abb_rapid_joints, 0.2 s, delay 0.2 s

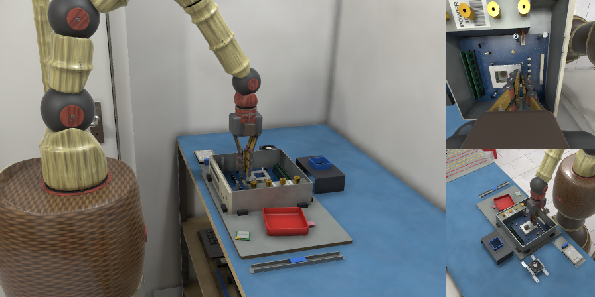R joints -14 10 38 99 0 33 102, 517 119 71, 0 0 -100, -100 -4 0, 4. Torso joints 250. Camera 184 -1145 686, 19 90 -39, 98 -20 1
MoveAbsJ [-13.8,9.7,37.8,98.7,-0.2,33.4,101.8], vmax, fine, tool0;
g_MoveTo 3.7;
Set_torso [249.8];

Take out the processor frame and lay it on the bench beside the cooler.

MoveAbsJ [-18.4,7.5,34.1,97.5,-0.3,40.5,106.4], vmax, fine, tool0;
g_MoveTo 0.0;
